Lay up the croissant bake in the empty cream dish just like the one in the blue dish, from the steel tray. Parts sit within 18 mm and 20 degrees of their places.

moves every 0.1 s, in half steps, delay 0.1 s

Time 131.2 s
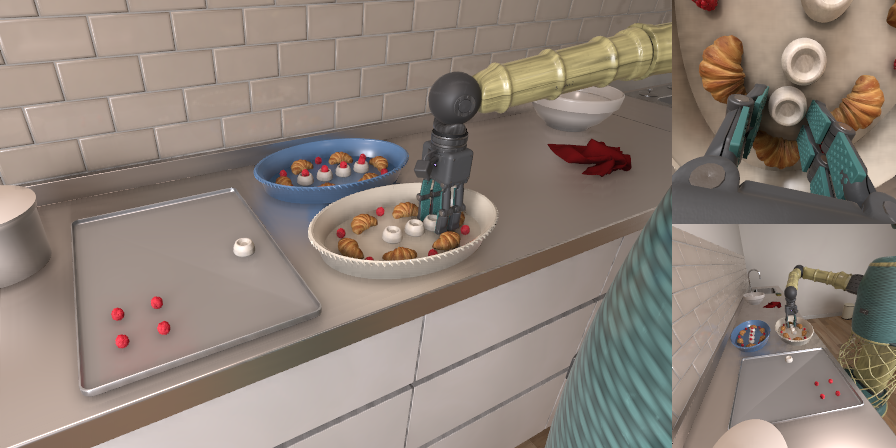C531 R549608437500600500454500589043e667529449

R477432495
R454430488500500500460
R422448482500500500460
R399472477499500498460
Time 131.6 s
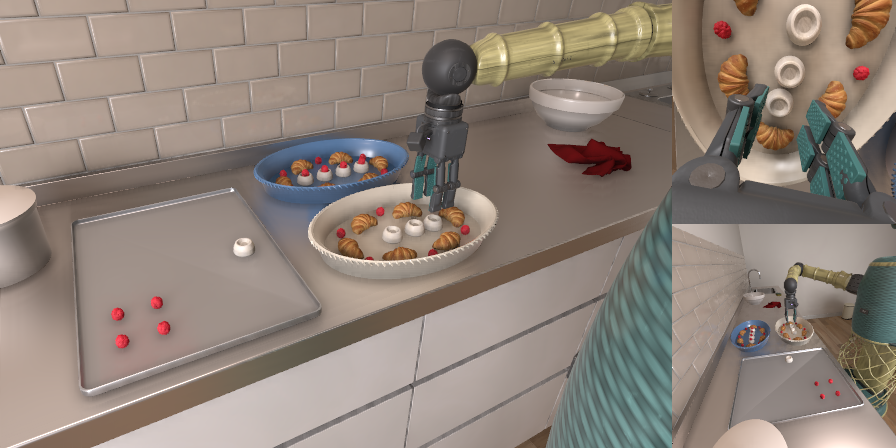C531 R542595435500600500455500589039e663523449

R390490476499500498471e379478524
R390496474e382486519
R392498475e386488513
R392498475501500502526e386488507
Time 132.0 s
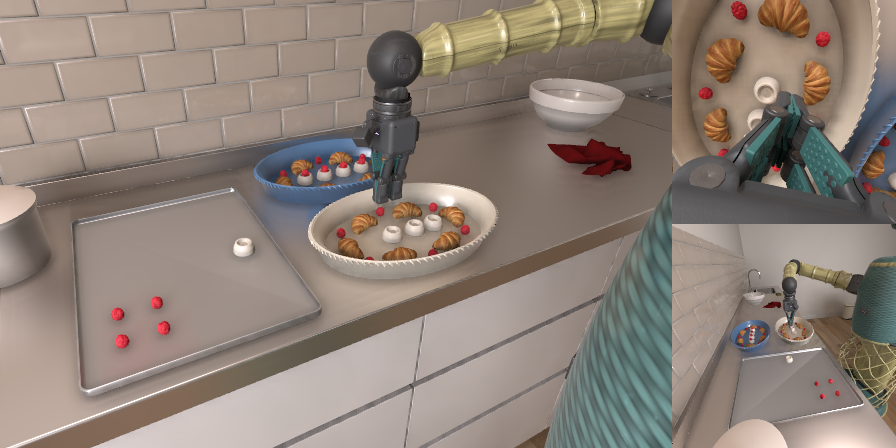C531 R520592430501600500454501589000e639518454

R390500474e389490502
R390502474e385494497
R390502476e390496493
R392502475e391500489
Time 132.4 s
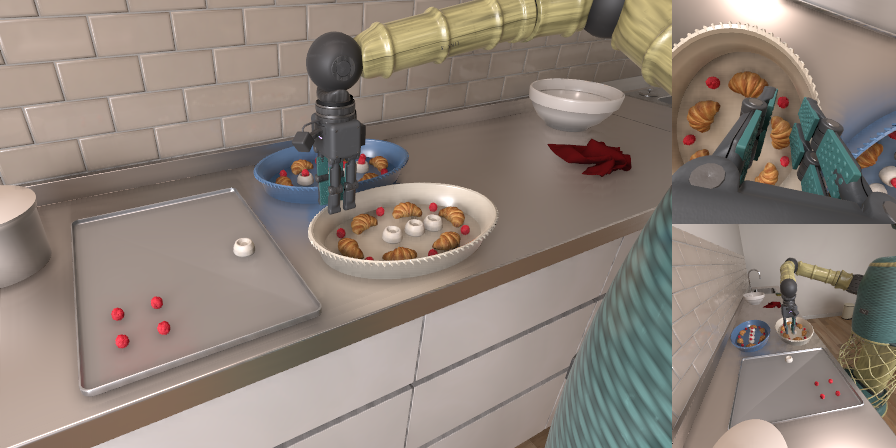C531 R496592424501600499455501589026e614515454

R392502475e396502485
R395506477501500502521e396506480
R397514478e402512478
R406522479e410516478
